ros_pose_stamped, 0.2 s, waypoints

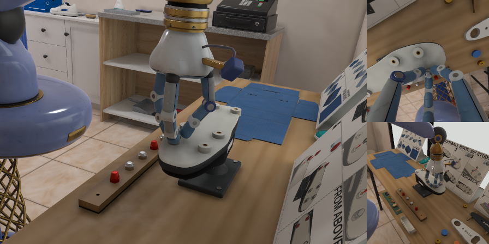R 522 -86 150, -1 0 -100, -81 -59 1, 15, tips 0 -14 146, 14 6 147, -13 10 147. Base. Camera 703 -518 356, -34 86 -38, 91 40 8
pose: {position: {x: 0.5221, y: -0.0862, z: 0.1499}, orientation: {x: 0.891, y: -0.453, z: -0.004, w: 0.002}}
gripper: {position: 0.0145}
thumb: {thumb_x: 0.0000, thumb_y: -0.0139, thumb_z: 0.1464}
index: {index_x: 0.0145, index_y: 0.0060, index_z: 0.1473}
middle: {middle_x: -0.0129, middle_y: 0.0098, middle_z: 0.1467}
base: {forward: 0.0000, left: 0.0000, turn_left: 0.000}

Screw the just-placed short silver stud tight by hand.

pose: {position: {x: 0.5215, y: -0.0865, z: 0.1494}, orientation: {x: 0.894, y: -0.448, z: -0.005, w: 0.002}}
gripper: {position: 0.0258}
thumb: {thumb_x: 0.0000, thumb_y: -0.0202, thumb_z: 0.1463}
index: {index_x: 0.0190, index_y: 0.0106, index_z: 0.1460}
middle: {middle_x: -0.0192, middle_y: 0.0110, middle_z: 0.1462}
base: {forward: 0.0003, left: -0.0002, turn_left: 0.001}
